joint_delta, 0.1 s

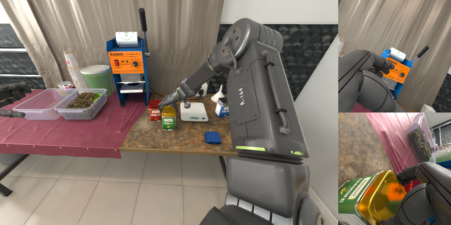R joints -36 144 -16 89 -139 -26 -124, 559 -456 116, 24 -27 -93, 73 68 -1, 76, tips 13 -4 105, 20 84 105, 6 84 105, -9 36 47, -18 35 43. L joints 56 17 -18 87 95 -55 28, 588 24 350, -21 -97 -16, -88 25 -39, 81, tips 13 10 103, 18 -89 104, 3 -89 105, -11 -90 102, -24 -88 86. Torso joints 574. Camera 119 -60 513, 61 -55 -57, -67 -74 0

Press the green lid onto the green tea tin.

R480496508491500502498485t500544496i499475502m499479499r500500500l500500500 L501499499498500500499500
